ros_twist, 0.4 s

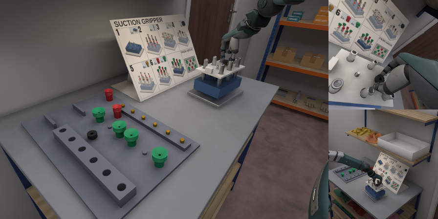R 556 -195 137, 0 0 -100, 92 -39 0, 14, tips 17 26 125, 15 66 126, 7 45 69. Base. Camera 224 507 365, 57 -62 -54, -71 -70 5

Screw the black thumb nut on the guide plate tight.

twist: {linear: {x: 0.000, y: 0.000, z: 0.000}, angular: {x: 0.00, y: 0.00, z: 0.00}}
gripper: {position: 0.007}
thumb: {thumb_x: -0.043, thumb_y: 0.019, thumb_z: 0.000}
index: {index_x: 0.042, index_y: -0.017, index_z: -0.001}
middle: {middle_x: 0.000, middle_y: 0.000, middle_z: 0.000}
cmd_vel: {linear: {x: 0.000, y: 0.000}, angular: {z: 0.000}}
